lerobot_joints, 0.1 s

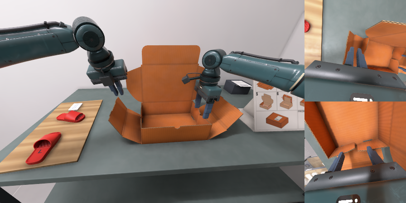R joints 107 36 -96 80 103 -97 -52, 527 -201 85, 0 0 -100, 100 10 0, 69. L joints 120 39 -96 99 98 -82 67, 514 140 174, 41 -10 -91, 9 -98 15, 10. Torso joints 244. Base. Head 1 30. Camera 118 2 358, 87 2 -49, 2 -100 0
{"right_j1.pos": 107.0, "right_j2.pos": 35.8, "right_j3.pos": -96.0, "right_j4.pos": 79.9, "right_j5.pos": 102.9, "right_j6.pos": -96.7, "right_j7.pos": -51.6, "right_grip.pos": 63, "left_j1.pos": 120.5, "left_j2.pos": 38.8, "left_j3.pos": -96.4, "left_j4.pos": 98.5, "left_j5.pos": 97.5, "left_j6.pos": -82.1, "left_j7.pos": 67.5, "left_grip.pos": 9, "t1.pos": 244.4, "forward.pos": 0.0, "left.pos": 0.0, "turn_left.pos": 0.0, "pan.pos": 1.1, "tilt.pos": 29.8}

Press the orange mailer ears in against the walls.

{"right_j1.pos": 106.2, "right_j2.pos": 35.8, "right_j3.pos": -96.5, "right_j4.pos": 79.6, "right_j5.pos": 102.6, "right_j6.pos": -96.3, "right_j7.pos": -51.7, "right_grip.pos": 64, "left_j1.pos": 120.0, "left_j2.pos": 51.4, "left_j3.pos": -96.7, "left_j4.pos": 109.6, "left_j5.pos": 92.7, "left_j6.pos": -76.1, "left_j7.pos": 68.8, "left_grip.pos": 9, "t1.pos": 243.6, "forward.pos": 0.0, "left.pos": 0.0, "turn_left.pos": 0.0, "pan.pos": 1.1, "tilt.pos": 29.8}
